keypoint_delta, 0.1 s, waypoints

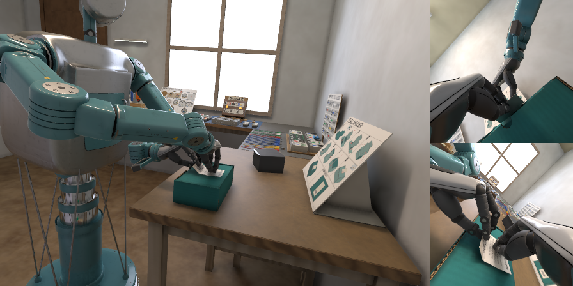R 10 268 749, 13 95 29, 41 -32 86, 0, tips 14 48 122, 22 51 126, 5 50 124. L -38 258 764, 85 47 -23, -46 88 12, 0, tips 16 -41 124, 21 -51 125, 4 -51 124. Base. Camera 1152, 2 23 97, 100 -8 0

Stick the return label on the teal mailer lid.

R499506501501500497501500497t504522489i496480490m500492495 L499498500501500499501500499t507474487i498520490m500508495 B500500500
